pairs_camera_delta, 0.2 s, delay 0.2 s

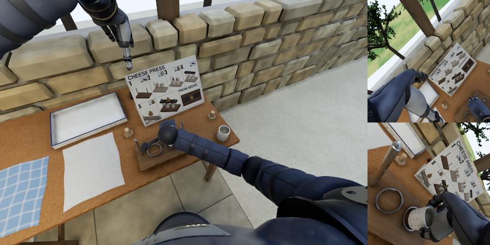R -66 66 752, 23 48 85, -43 -73 53, 52, tips 14 12 124, 21 78 125, 4 79 126, -13 73 121, -27 75 109. L -158 -199 444, 0 59 81, 19 79 -58, 96, tips 15 12 123, 21 -106 124, 4 -106 125, -13 -107 122, -28 -104 102. Base. Camera 755, 0 -59 -81

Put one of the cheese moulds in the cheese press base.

R: position x=-2 y=+4 z=+6 grip=-15 thumb thumb_x=+0 thumb_y=+21 thumb_z=-4 index index_x=-1 index_y=-12 index_z=-2 middle middle_x=+0 middle_y=-7 middle_z=-1 ring ring_x=+0 ring_y=-2 ring_z=-1 little little_x=+0 little_y=+0 little_z=+0 | L: position x=-1 y=+0 z=+0
